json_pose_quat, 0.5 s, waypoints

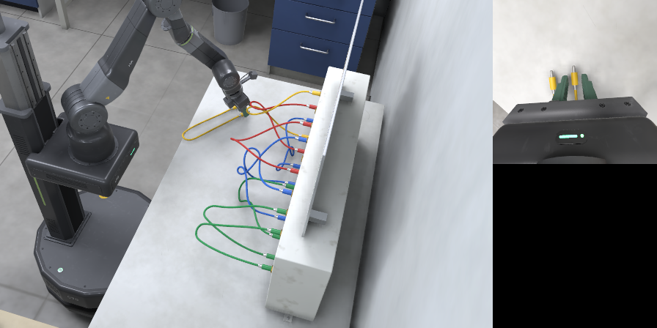R 491 343 826, 24 29 -93, 78 -63 0, 26. Base. Camera 805 -1040 2190, -13 64 -76, 96 27 6
{"arm": {"position": [0.491, 0.343, 0.826], "rotation": [0.080, -0.887, -0.422, -0.172], "gripper": 0.026}, "base": [0.000, 0.000, 0.000]}

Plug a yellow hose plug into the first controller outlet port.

{"arm": {"position": [0.491, 0.342, 0.816], "rotation": [0.079, -0.889, -0.418, -0.172], "gripper": 0.000}}
